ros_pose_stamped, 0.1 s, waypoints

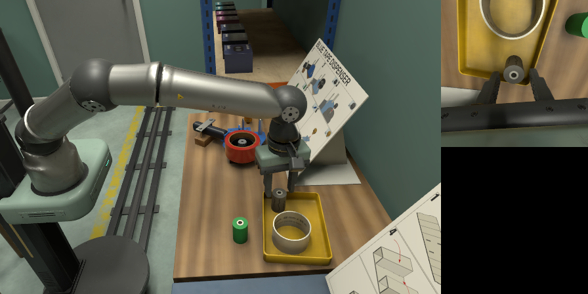R 670 -195 72, 0 0 -100, -98 -18 0, 46. Base. Camera 539 -724 589, 0 81 -59, 100 -3 -5
pose: {position: {x: 0.6701, y: -0.1948, z: 0.0720}, orientation: {x: -0.767, y: 0.642, z: -0.002, w: 0.001}}
gripper: {position: 0.0458}
base: {forward: 0.0000, left: 0.0000, turn_left: 0.000}

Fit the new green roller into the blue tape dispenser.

pose: {position: {x: 0.6615, y: -0.2019, z: 0.0803}, orientation: {x: -0.788, y: 0.616, z: -0.002, w: 0.001}}
base: {forward: 0.0000, left: 0.0004, turn_left: 0.000}
